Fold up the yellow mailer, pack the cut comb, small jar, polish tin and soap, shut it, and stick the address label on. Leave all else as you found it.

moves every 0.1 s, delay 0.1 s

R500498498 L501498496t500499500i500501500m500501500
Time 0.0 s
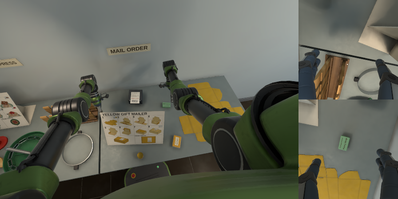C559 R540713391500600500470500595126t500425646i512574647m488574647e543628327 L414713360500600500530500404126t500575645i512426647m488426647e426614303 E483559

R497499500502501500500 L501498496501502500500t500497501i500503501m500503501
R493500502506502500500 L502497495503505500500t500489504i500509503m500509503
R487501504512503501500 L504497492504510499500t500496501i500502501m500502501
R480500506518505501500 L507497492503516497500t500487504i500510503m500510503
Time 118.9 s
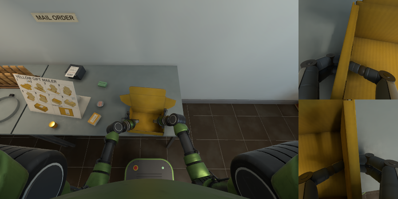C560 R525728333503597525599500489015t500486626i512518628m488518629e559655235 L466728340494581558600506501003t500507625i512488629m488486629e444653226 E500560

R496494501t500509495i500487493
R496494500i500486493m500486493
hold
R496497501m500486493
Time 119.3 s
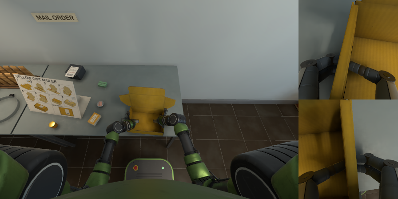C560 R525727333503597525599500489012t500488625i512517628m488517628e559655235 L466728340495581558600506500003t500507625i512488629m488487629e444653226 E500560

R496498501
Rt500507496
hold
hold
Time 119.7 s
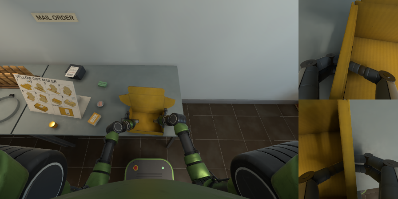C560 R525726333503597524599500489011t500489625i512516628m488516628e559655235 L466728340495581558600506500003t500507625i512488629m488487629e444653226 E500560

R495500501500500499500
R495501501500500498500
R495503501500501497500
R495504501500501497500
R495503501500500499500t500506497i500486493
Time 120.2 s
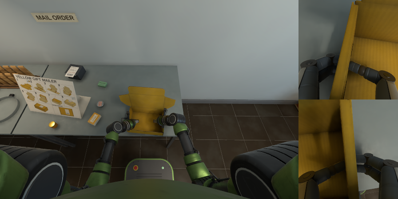C560 R525727333505597524599498489010t500489625i512516628m488516628e559655235 L466728340495581558600506500003t500507625i512488629m488487629e444653226 E500560

R496501501501499503500t500505497
R496500501501498506500m500486492
R496499501501498509500
R495498501501497510500
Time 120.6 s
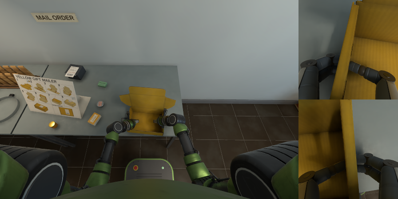C560 R525728333503597525599500489010t500489625i512516628m488516628e559655235 L466728340495581558600506500003t500507625i512488629m488486629e444653226 E500560

R495496501501497511500
R495496501501497510500t500509491i500489495m500489495
R495497501501498509500
R495498501501498506500t500509492
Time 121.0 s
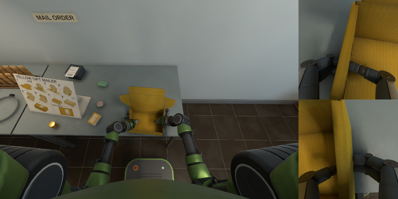C560 R525727333491596526599511492010t500489625i512516627m488516628e558654234 L466728340495581558600506500003t500507625i512488629m488486629e444653226 E500560

Rt500506495
R495499501500499502500t500509495i500485494m500485494
R495499501
hold
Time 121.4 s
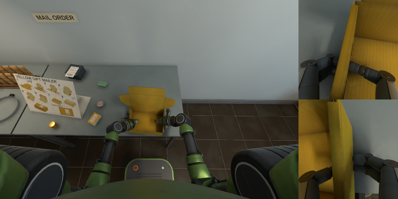C560 R525727333486595526598516494007t500492622i512516628m488516628e557654234 L466728340495581558600506500003t500507625i512488629m488486629e444653226 E500560

Rm500484493
Ri500484493
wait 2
R495499501502500499500t500506495i500487494m500487494
R495498501505501498500t500503498i500490496m500489496
R495498501509502496500t500501499i500491497m500491497
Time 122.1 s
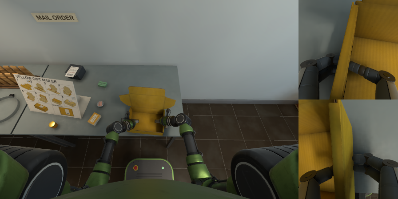C560 R525727333487595527599515494007t500493624i512516629m488516629e557654233 L466728340495581558600506500003t500507625i512488629m488486629e444653226 E500560

R495498501511502494500t500501500i500494498m500494498
R496498501513503493500t500500499i500498499m500497499
R496499501513503493500i500500499m500499500
R497499501514503492500t500498500i500501499m500501500
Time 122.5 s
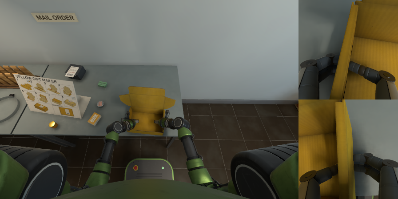C560 R525726333493593537599510493008t500492624i512517630m488517629e559654229 L466728340495581558600506500003t500507625i512488629m488487629e444653227 E500560

R498499501513503492500t500497501i500502499m500502500
R499499501512502493500t500496500
R499499501509502495500i500500498
Rt500499500m500500499
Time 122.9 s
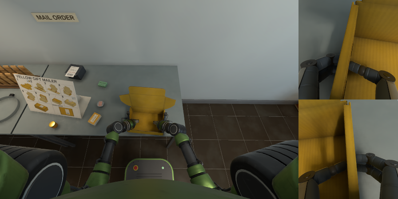C560 R525726334504585552599502490015t500489624i512521630m488521630e563652224 L467728340495581558600506500003t500507625i512488629m488487629e444653227 E500560

R500501500503501499500
R500505501503500500500m500499499
R500507500504500499500
R500506500m500498499
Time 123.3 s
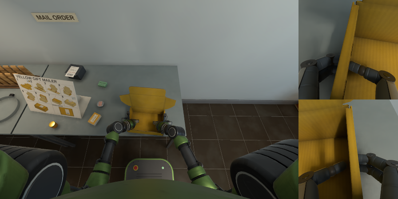C560 R525727334506583556599501489016t500488624i512521629m488521629e564652223 L467728340495581558600506501003t500507625i512488629m488486629e444653226 E500560

R500504500i500498499
Rt500498505i500501501m500501501
Rt500499506m500502502
hold
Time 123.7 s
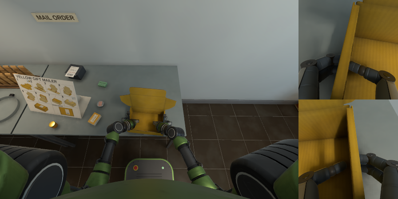C560 R525727334507582556599500489017t500488625i512521629m488521629e564652224 L467728340494581558600507501003t500507625i512488629m488486629e444653227 E500560

Rt500503502i500501501
Rt500505500
Rt500505500
Rt500505500
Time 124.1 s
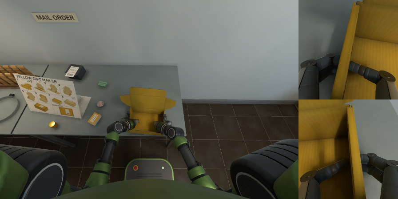C560 R525727334507582556599500489017t500489630i512523630m488523631e564652224 L467728340494581558600507501003t500507625i512488629m488486629e444653227 E500560

Rt500501499i500499500m500498500
Rt500502498i500497499m500497499
Rt500503496i500495498m500495498
hold
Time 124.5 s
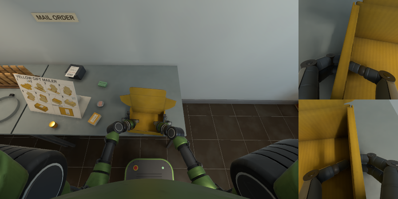C560 R525727334507582556599500489012t500494628i512522630m488522631e564652224 L467728340494581558600507501003t500507625i512488629m488486629e444653227 E500560

Rt500503498i500495498m500495498
hold
R500502500502499501500
Ri500495499m500495499
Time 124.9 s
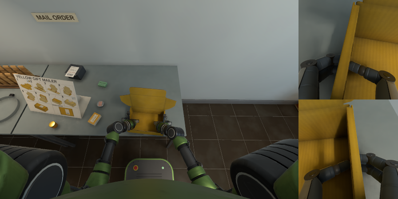C560 R525727334507582556599499488008t500496626i512521630m488521630e564652224 L467728340494581558600507501003t500507625i512488629m488486629e444653227 E500560

Rt500501500
L502507498
Rm500495498
Rt500502499
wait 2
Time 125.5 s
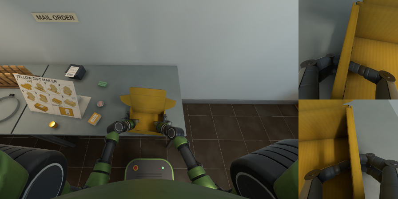C560 R525727334507582557599499488007t500497626i512520631m488520631e564652224 L467728340494581558600507501003t500507625i512488629m488486629e444653227 E500560

R499503500
hold
R499505500t500501500i500495498
R500507500
R500510500502499501500
R500513500503499501500
R500515500
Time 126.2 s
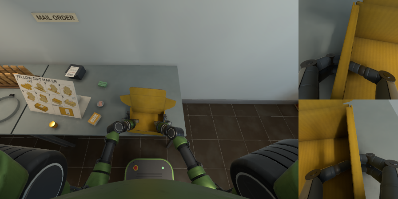C560 R525728334508582557599499488006t500497626i512520630m488520630e564652224 L467728340494581558600507501003t500507625i512488629m488486629e444653227 E500560

R500516499503498501500i500496499
R500516499
hold
hold
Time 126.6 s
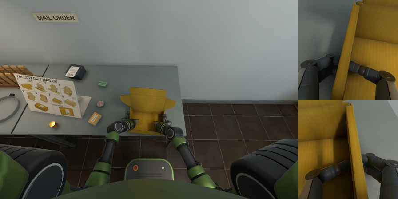C560 R526728335510581558599497487006t500498626i512520630m488520629e565652225 L467729340494581558600507501003t500507625i512488629m488487629e444653228 E500560

hold
hold
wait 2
R500513500501498505500t500505496i500491497m500491497 L502507499
R501512503501497505500t500511491i500486494m500486494 L503506500500499499500
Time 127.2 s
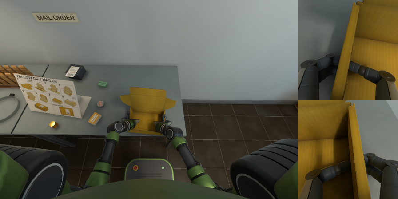C560 R525729335510581558599496488005t500498626i512521629m488520629e565652226 L467728340494581558600507501003t500507625i512488629m488487629e444653228 E500560

R501510507501496505500t500513489i500483493m500484493 L503506502500498499500
R501508510501495505500i500483493m500483493 L504505504500497498500
R501506512501494505500 L503504506500497498500
R501504514502493504500 L503504507500496498500
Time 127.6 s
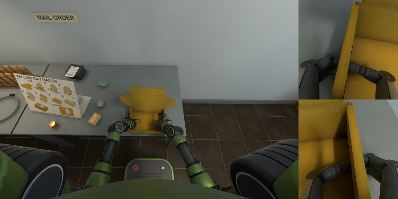C560 R526729338509581558599497489003t500500625i512520629m488520629e563653227 L467728341492581558600507504003t500507625i512488629m488487629e444653228 E500560

R501503514501492504500 L503503508500496498500
R501501514501492503500t500509493i500487495m500487495 L503502508t500489492i500512494m500513494
R502501511499493503500t500503498i500495499m500495499 L502502506499499497500t500496498i500505499m500505499
R502500506498495503500t500499500i500501500m500500501 L501501504498501497500t500501500i500499500m500500501
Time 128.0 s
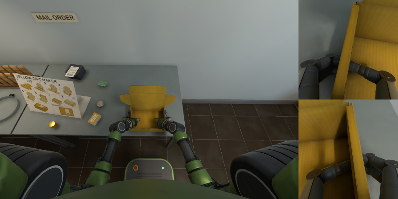C560 R526728342505581559600497495004t500500625i512520629m488520629e561654229 L468728342490581557599506509003t500507625i512488629m488487629e443653228 E500560

R503499501496496504500t500498500i500501500m500501500 L500500502497504496500t500502500i500498500m500498500
R505499498494497504500t500500499i500499499m500499499 L499500501496506496500t500500499i500500499m500501500
R506499497493498503500t500499499i500500499m500500499 L498499500496507496500t500501499i500500499m500500499
R507498496493498502500t500497499i500503499m500503499 L497497498496507495500t500505500i500497500m500496500
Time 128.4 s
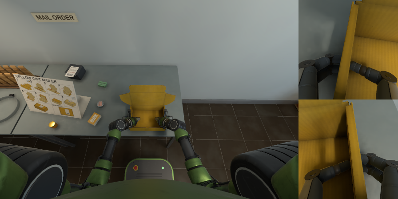C560 R527728342503584555600498497008t500497626i512521629m488521630e560654231 L468728342493584554600505506007t500509626i512486629m488485630e444654229 E500560

R507491497493498502500t500481501i500509501m500509501 L497489498496507495500t500514502i500490501m500489500
R505480497494498502500t500482501i500504501m500504501 L498479497496506495500t500512503i500494501m500494501
R503465496494499502500t500478501i500506501m500506501 L499465496496504497500t500514503i500493501m500493501
R501454493495499501500t500489502 L499454492495502499500t500507502m500497501
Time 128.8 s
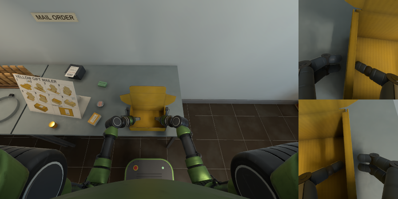C560 R529724341501588548600499498030t500480627i512527630m488527630e559654231 L468723341500586550600500500026t500522628i512479630m488477630e445654230 E500560

R500447489494499501500t500496502i500501501m500501501 L500447487494501500500i500496501
R500447486494500500500i500498501m500498501 L500447484494501500500i500497500m500498500
R500455486494500500500i500497500m500497500 L500455486494500500500m500499500
R500466489495500500500 L499466489495500500500
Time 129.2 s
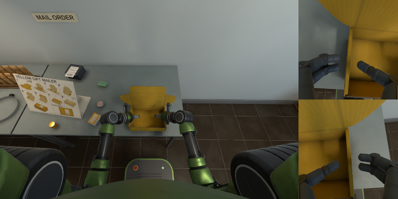C560 R529704337500591541600500499038t500473629i512528631m488528631e559654229 L468704337501590544600500498036t500527630i512475631m488474631e445653227 E500560

R500480494 L499480493
Ri500499500m500499500
R500498499
hold
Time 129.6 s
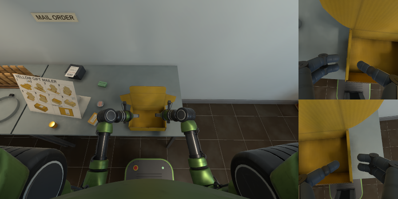C560 R529699335500592538600500499036t500473629i512526630m488526631e559654229 L467699335501591541600500498036t500527630i512474630m488474631e445653226 E500560

hold
hold
hold
L500500498
R501500498
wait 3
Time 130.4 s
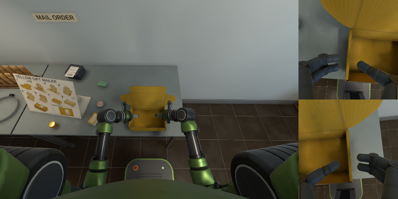C560 R529699335500592538600500499036t500473629i512526630m488526631e559654228 L467699335501591541600500498036t500527630i512474630m488474631e445653226 E500560

hold
Lt500502502i500498502m500498502
Lt500513510i500488510m500488510
Lt500530517i500471517m500471517
Lt500540514i500464514m500464514
Lt500533506i500469506m500469506
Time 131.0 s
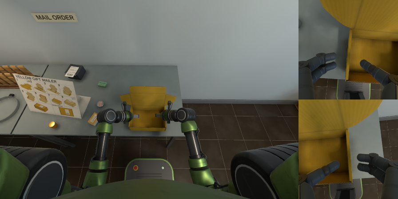C560 R529699335500592538600500499036t500473629i512526630m488526631e559654228 L467699335501591541600500498062t500540640i512461641m488461641e445653226 E500560

Li500483501
Lt500508499i500489499m500489499
Lm500494499
Lt500502499
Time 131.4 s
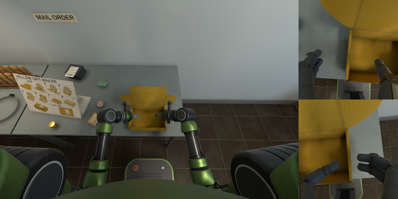C560 R529699335500592538600500499036t500473629i512526630m488526631e559654228 L467699335501591541600500498126t500574646i512428647m488428647e445653226 E500560

Rt500498502i500502502m500502502
Rt500487511i500512511m500512511
Rt500470517i500529517m500529517
Rt500460514i500536514m500536514
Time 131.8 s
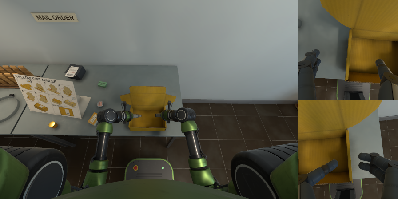C560 R529699335500592538600500499051t500465636i512534638m488534638e559654228 L467699335501591541600500498126t500575645i512426647m488426647e445653226 E500560

Rt500467506i500531506m500531506
Rt500481500
Rt500492498i500511498m500511498
hold
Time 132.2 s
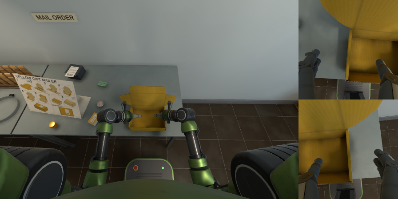C560 R529700335500592538600500499126t500427646i512571647m488571648e559654228 L467699335501591541600500498126t500575645i512426647m488426647e445653226 E500560

Rt500498499i500503499
R501496501500503501500i500501500m500501500 L499498499501502502500t500496502i500502501m500502501
R503489502500507504500 L496496500503505504500t500490503i500507502m500507502
R506482504500511507500 L490492501506511509500t500495500i500505500m500504500
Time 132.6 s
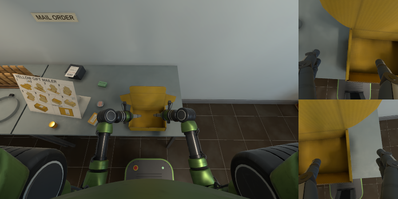C560 R529699335500592538600501497126t500425645i512574646m488574647e559654228 L467699335500591542600501497126t500573646i512427647m488427647e445653226 E500560

R508477505501514510500 L484488503510517514500i500503499m500503499
R508479505501514510500 L479485505512523519500t500499498i500501498m500501498
R506483504501511507500 L477484506513527522500t500499500i500499500m500499500
R504490502501506504500 L476485506513528523500t500489502i500508502m500508502
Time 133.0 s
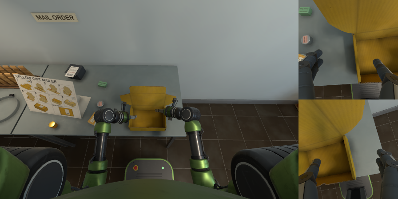C560 R532691338496592539597513480126t500425645i512574647m488574647e558653227 L460694337495584555593523473119t500568646i512432647m488432647e446653225 E500560

R502495501 L476486507512529523500t500497500i500503500m500503500
R501498500500501501500 L476488507510529523500t500497499i500503499m500503499
L476489508509530524500t500500499i500501499m500501499
L475492507507531524500t500497499i500503499m500503499
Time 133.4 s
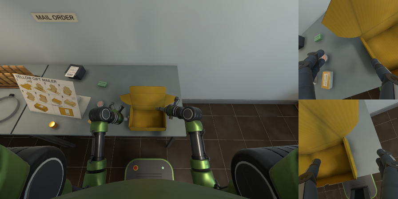C560 R532690338495592540596514478126t500425645i512574647m488574647e558653227 L453690339494575566573548451110t500563646i512436647m488436647e447653226 E500560

L474495506505533524500t500496500i500504500m500504500
L474499505503534523500t500496500i500504500m500504500
L474502504501534523500t500496500i500505500m500505500
L474506503499535522500t500496500
